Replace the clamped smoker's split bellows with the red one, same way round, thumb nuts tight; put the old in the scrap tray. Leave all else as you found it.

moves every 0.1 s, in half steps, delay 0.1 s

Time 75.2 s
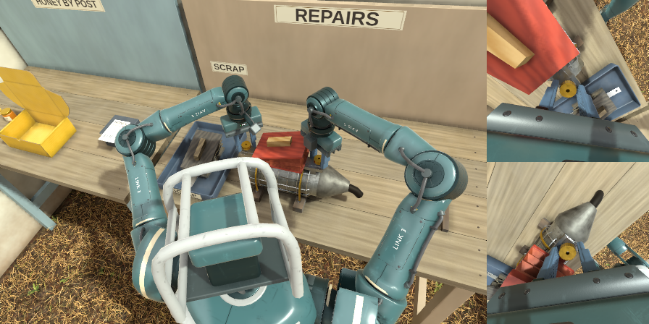C548 R532688408500600500562500422036e572628344 L478689428500600500408500461036e409650405

R500500500502376500500e517526513 L500500500498376500500
R500500500500378500500 L502500500500378500500
R500500500502378500500 L502500500500378500500
R500500500502378500500 L500502500498376500500
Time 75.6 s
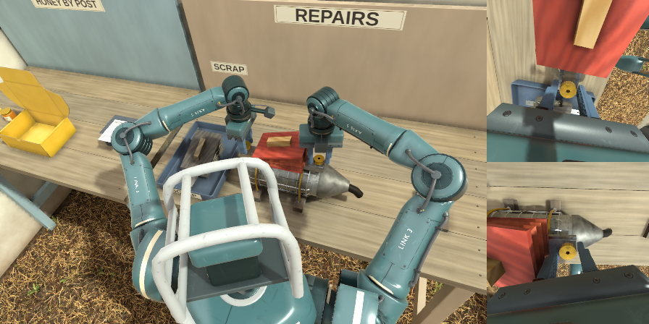C548 R531688407500600500600500500036e576634347 L478689428500600500473500404036e408646403

R500500500500378500500e511522511 L500500500498378500500e501478488
R500500500500378500500 L500500500498378500500
R500500500502378500500 L500498500500378500500
R500500500502378500500 L500500500498378502500
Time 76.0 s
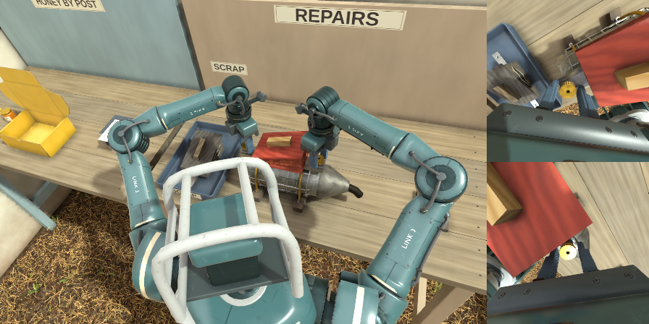C548 R532688408500600500553500585036e580641350 L478689428500600500568500427036e408641401

R500500500500378500500e507520510 L500500500498378502500e507474485
R502500500500376500500 L500500500498376500500
R500500500502378500500 L502500500500378500500
R500500500502378500500 L502502500500378500500
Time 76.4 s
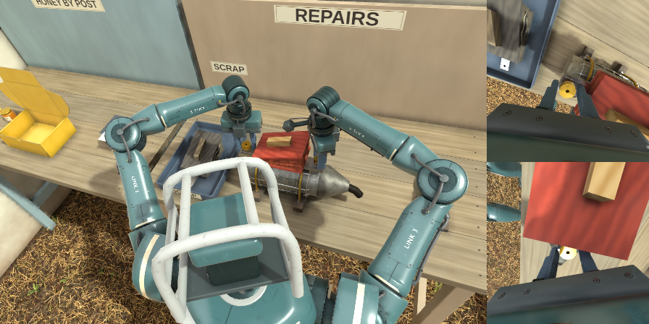C548 R532688407500600500467500594036e581646352 L478689428500600500600500507036e410636398

R500500502500378500500e503518508 L500500500498378500500e508472479
R500500500500378500500 L500500500498376500500
R500500500502376500500 L500498500498376502500
R502500500502376500500 L500500500498378502500
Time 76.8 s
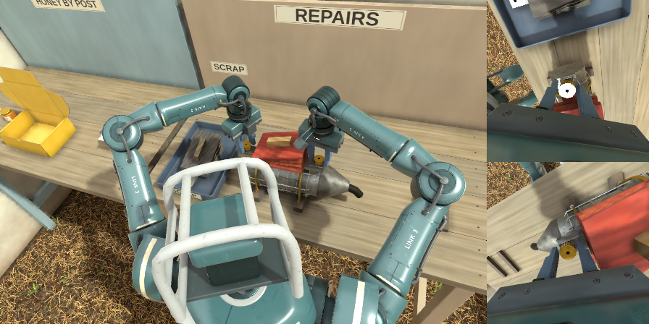C548 R532688408500600500406500534036e582651354 L478689428500600500557500582036e412630394

R500500500500386500485e500512506 L500500500500386500486
R498500500500428498500 L500500498500428500500
R500500500500482500500 L500500500500482500500
R502502500500546500500 L500502500500546500500
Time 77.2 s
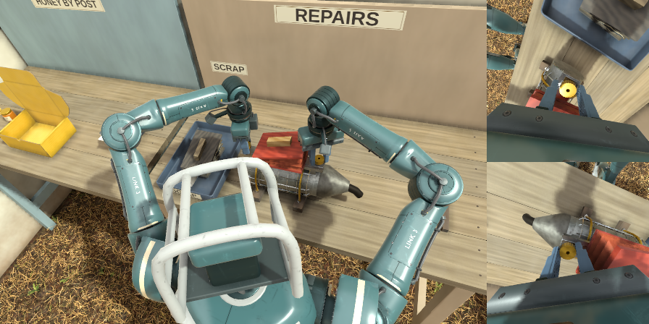C548 R531688408500600500402500482029e582652355 L478689428500600500508500600036e413627391

R502502500500596500500 L500500500500596500500
R502502500498620500491 L500500502502620500500e489524519
R502502500498624500500 L500500502502622500500
R502502500498624500500e495476490 L500500502502622500500
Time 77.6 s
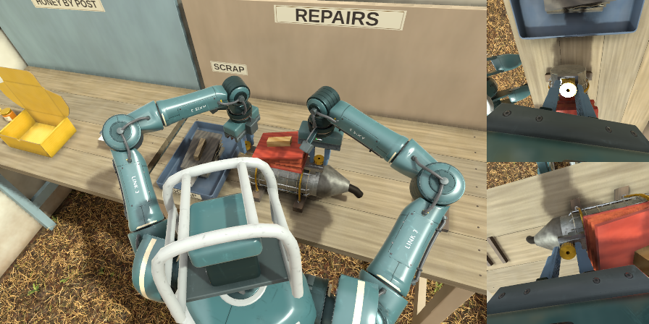C548 R531688408500600500417500555029e582650354 L478689428499600500575500566028e411632395

R500502500498624500500 L500500504502622498490
R500502500498624500500 L500500504502624498500
R500502500498624500500 L500500504502624498500e493522515
R500502500498624500500 L502500504502624498500
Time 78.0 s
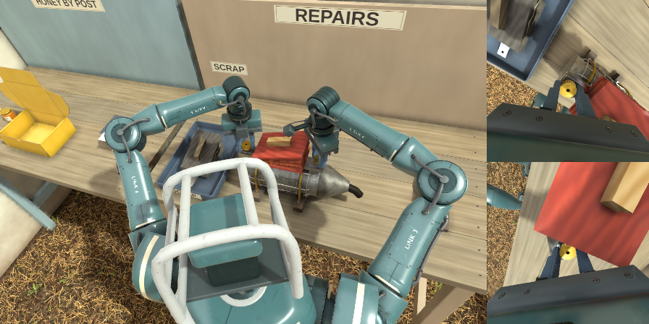C548 R531688408500600501481499598029e581646352 L478689428499600500600501493028e410637398

R500502500498622500500e491474489 L502500504502622498500
R500502500498622500500 L502500504502622496500
R500502500498622502500 L504500504502622496500e495522510
R500502500498622502500 L504500504502622498500
